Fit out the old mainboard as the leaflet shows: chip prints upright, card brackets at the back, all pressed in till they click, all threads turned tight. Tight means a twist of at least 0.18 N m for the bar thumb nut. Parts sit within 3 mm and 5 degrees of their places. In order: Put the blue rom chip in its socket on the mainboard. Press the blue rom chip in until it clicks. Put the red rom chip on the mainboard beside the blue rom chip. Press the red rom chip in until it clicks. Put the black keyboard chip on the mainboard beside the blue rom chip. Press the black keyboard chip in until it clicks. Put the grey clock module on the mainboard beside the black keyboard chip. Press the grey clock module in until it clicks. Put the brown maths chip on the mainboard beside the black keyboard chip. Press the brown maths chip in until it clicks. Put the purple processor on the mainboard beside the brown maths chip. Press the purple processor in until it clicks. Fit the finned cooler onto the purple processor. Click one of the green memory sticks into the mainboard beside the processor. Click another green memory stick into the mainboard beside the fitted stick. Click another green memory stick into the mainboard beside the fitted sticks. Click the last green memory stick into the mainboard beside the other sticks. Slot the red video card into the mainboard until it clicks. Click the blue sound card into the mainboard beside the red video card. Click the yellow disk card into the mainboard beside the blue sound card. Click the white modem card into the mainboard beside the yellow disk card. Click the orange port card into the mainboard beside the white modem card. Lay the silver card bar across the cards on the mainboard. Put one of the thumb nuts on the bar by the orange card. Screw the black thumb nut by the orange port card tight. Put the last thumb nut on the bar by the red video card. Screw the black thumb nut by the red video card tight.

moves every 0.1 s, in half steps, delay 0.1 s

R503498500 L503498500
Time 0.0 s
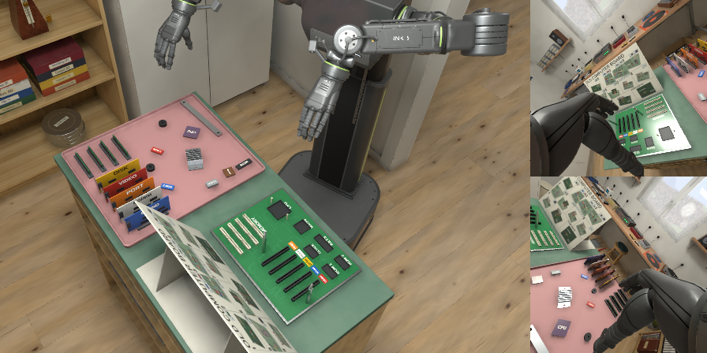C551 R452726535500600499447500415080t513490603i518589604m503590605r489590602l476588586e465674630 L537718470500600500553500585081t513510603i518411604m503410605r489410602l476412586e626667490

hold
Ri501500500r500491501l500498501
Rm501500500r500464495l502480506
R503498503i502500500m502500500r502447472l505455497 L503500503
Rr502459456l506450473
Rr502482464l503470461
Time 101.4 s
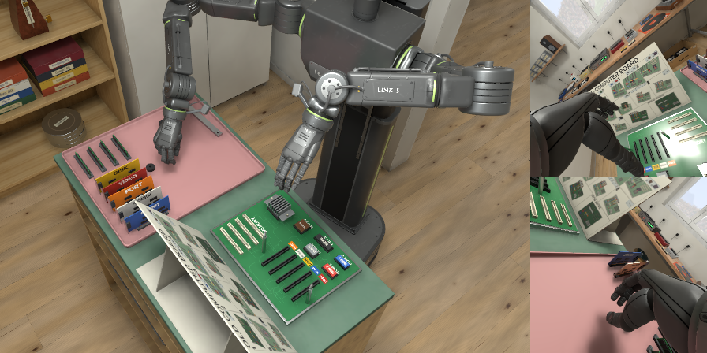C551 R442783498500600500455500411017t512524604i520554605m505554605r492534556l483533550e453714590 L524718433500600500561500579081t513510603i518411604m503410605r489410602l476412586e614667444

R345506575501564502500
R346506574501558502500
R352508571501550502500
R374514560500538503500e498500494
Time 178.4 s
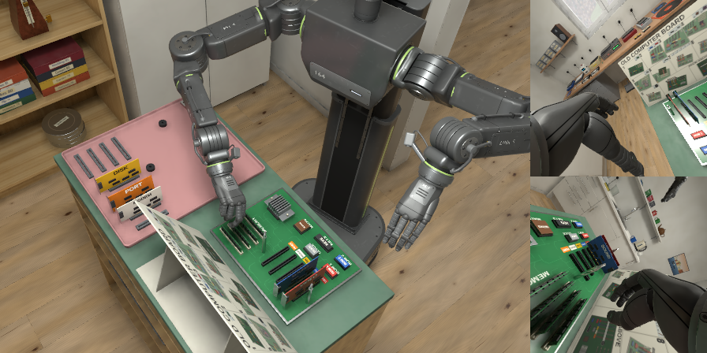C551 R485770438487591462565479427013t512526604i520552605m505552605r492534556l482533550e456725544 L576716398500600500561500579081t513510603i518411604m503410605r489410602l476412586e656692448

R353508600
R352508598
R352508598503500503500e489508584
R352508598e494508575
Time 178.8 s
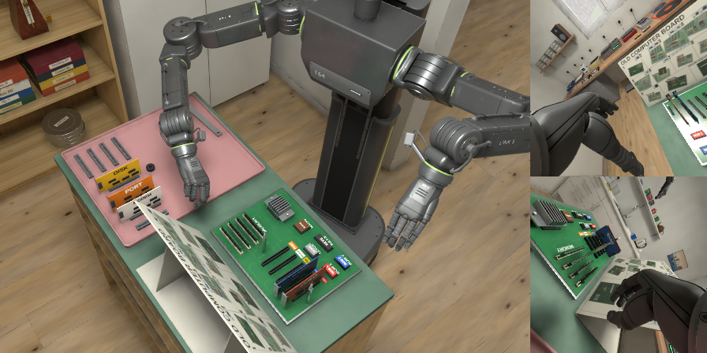C551 R462771452487592463565480427013t512526604i520552605m505552605r492534556l482533550e452727560 L576716398500600500561500579081t513510603i518411604m503410605r489410602l476412586e656692448

R353508597e495502558
R355508598
R355506595501502502500
R356508597
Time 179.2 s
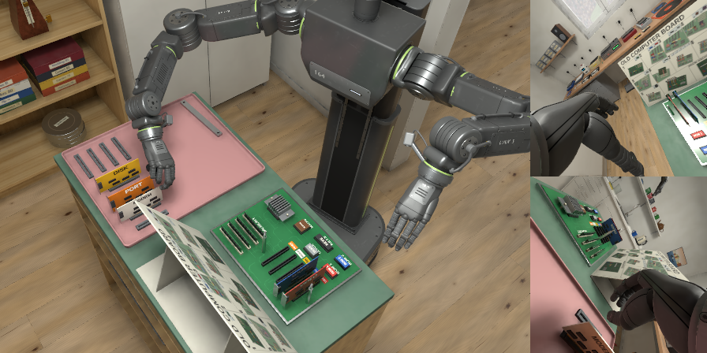C551 R439773467486592463565481426013t512526604i520552605m505552605r492534556l482533550e452728569 L576716398500600500561500579081t513510603i518411604m503410605r489410602l476412586e656692448

R362508592
R381516580
R409522564
R445520540
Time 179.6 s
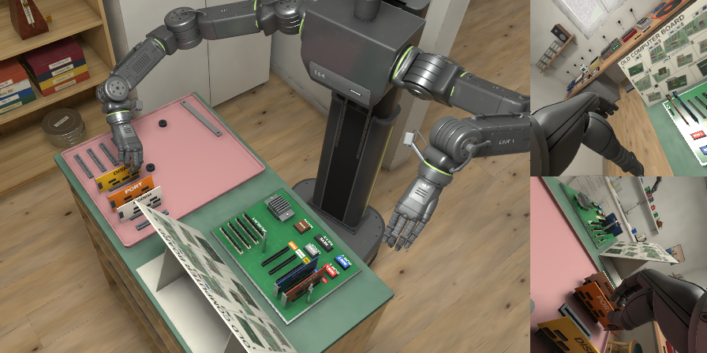C551 R418774480485592464565481426013t512526604i520552605m505552605r492534556l482533550e452729570 L576716398500600500561500579081t513510603i518411604m503410605r489410602l476412586e656692448

R473512521
hold
hold
hold
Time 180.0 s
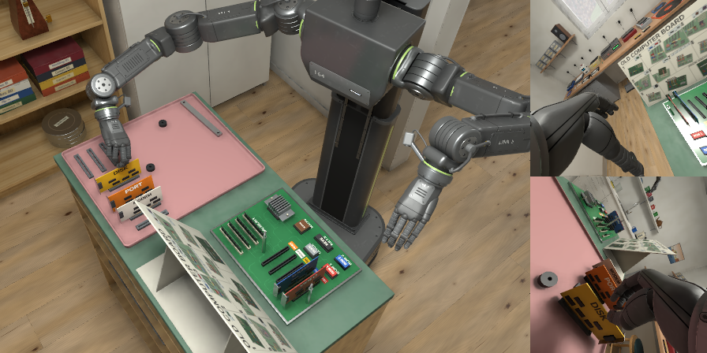C551 R412777484485592464565481426013t512526604i520552605m505552605r492534556l482533550e452730568 L576716398500600500561500579081t513510603i518411604m503410605r489410602l476412586e656692448

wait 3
R503498500
hold
R503498500
hold
hold
R503504500
R503512500502498499500
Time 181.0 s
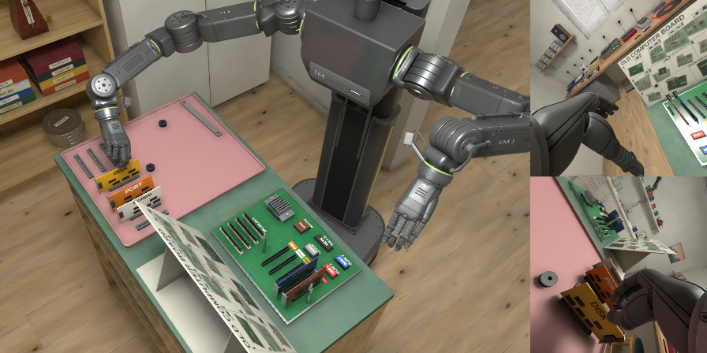C551 R412777483485592464564482426013t512526604i520552605m505552605r492534556l482533550e452730568 L576716398500600500561500579081t513510603i518411604m503410605r489410602l476412586e656692448

R503522500
R503530500t500502500i499498500m500498500e504508483
R503530500500500500500t500505500i499495500m500495500e502508487
R501528502
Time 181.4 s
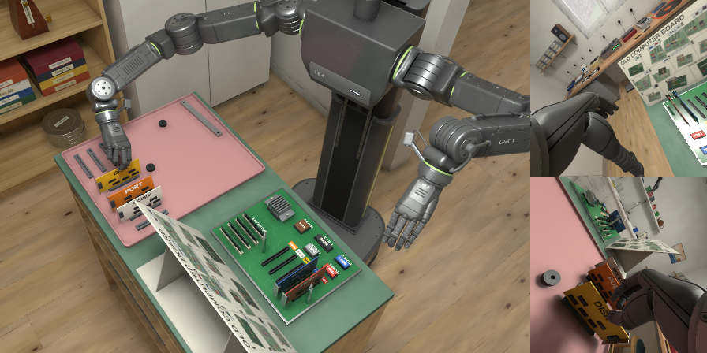C551 R413780483486592464565482426011t512528604i520551605m505551605r492534556l482533550e453731566 L576716398500600500561500579081t513510603i518411604m503410605r489410602l476412586e656692448

Rt500504500i500495500m500495500
Rt500504500i500495500m500495500
Rt500504500i500495500m500495500
Rt500502500m500498500
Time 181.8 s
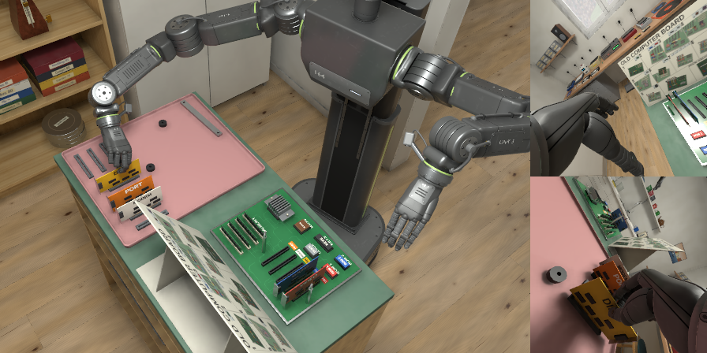C551 R413783483485592464565482426000t512532605i520545606m505545605r492534556l482533550e453732566 L576716398500600500561500579081t513510603i518411604m503410605r489410602l476412586e656692448

Rt502517492i498492496m499493495r500500499
Rt505533481i496485492m498486490r500500497l501500498
R501500502t508541469i495479487m498480485
Rt507539471m498480486r500500498
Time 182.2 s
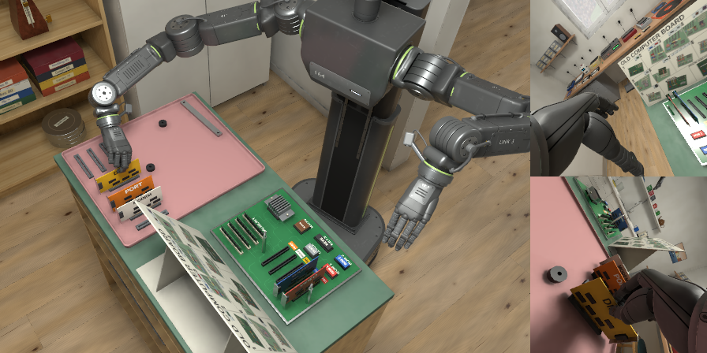C551 R413783483485592464565482426000t512535604i520544605m506544605r492534554l482533549e453732566 L576716398500600500561500579081t513510603i518411604m503410605r489410602l476412586e656692448

Ri494478487m497479486r500500498l501500498
R503490503t507538472r500500498
R501482502r500500498l500500498
R501470502
